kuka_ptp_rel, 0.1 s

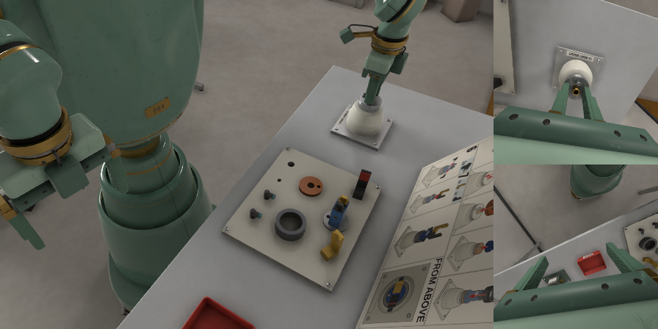R joints 111 64 -102 135 128 -105 103, 348 -250 226, 0 0 -100, 0 100 0, 110. L joints 67 74 -76 108 106 -95 77, 415 398 94, 0 1 -100, -23 97 1, 26. Torso joints 336. Base. Camera 703 -303 635, -47 48 -74, 71 70 0

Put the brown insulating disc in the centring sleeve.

L: PTP_REL {A1 1.05, A2 0.41, A3 0.37, A4 0.82, A5 1.45, A6 -1.64, A7 0.92}
